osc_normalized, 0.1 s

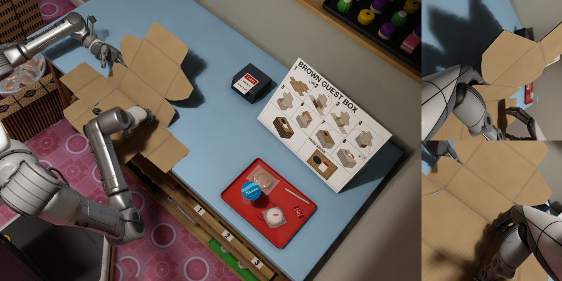R 524 -63 843, 0 7 -100, 99 10 1, 83, tips 11 2 134, 25 100 136, 6 102 136, -11 100 132. L 635 151 900, -40 -92 5, -68 33 66, 104, tips 9 10 133, 24 -112 135, 6 -113 135, -11 -113 131. Base. Camera 14 -765 2213, 42 29 -86, 67 -73 8

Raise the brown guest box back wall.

[0.021, -0.141, 0.003, 0.002, -0.006, -0.023, -0.63, 0.000, 0.000, 0.000, 0.000, 0.000, 0.000, 0.000, 0.000, 0.000, 0.000, 0.000, 0.000, 0.000, 0.000, 0.000, 0.000, 0.000, 0.000, -1.00, 0.000, 0.000, 0.000, 0.006, -0.001, 0.000, 0.000, 0.000, 0.000, 0.000, 0.000, 0.000, 0.000, 0.000, 0.000]
